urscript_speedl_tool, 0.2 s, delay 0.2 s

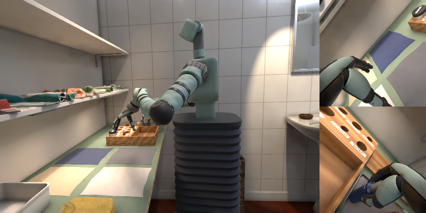R -126 365 1611, 0 100 0, -98 0 19, 25, tips 13 20 104, 18 57 105, 3 58 105. L -195 255 1020, 0 100 0, 100 0 -9, 81, tips 13 10 103, 18 -89 104, 3 -90 105. Base. Camera 438, -1 14 99, 100 4 0

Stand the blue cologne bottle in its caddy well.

speedl(in_tool([0.003, 0.002, -0.022, 0.00, 0.00, 0.00]), a=5) # right
rq_move(221) # right
set_thumb([0.000, 0.000, 0.000]) # right
set_index([0.000, 0.000, 0.000]) # right
set_middle([0.000, 0.000, 0.000]) # right
speedl(in_tool([0.000, 0.000, 0.000, 0.00, 0.00, 0.00]), a=5) # left
rq_move(0) # left
set_thumb([0.000, 0.000, 0.000]) # left
set_index([0.000, 0.000, 0.000]) # left
set_middle([0.000, 0.000, 0.000]) # left
set_base([0.000, 0.000, 0.00])
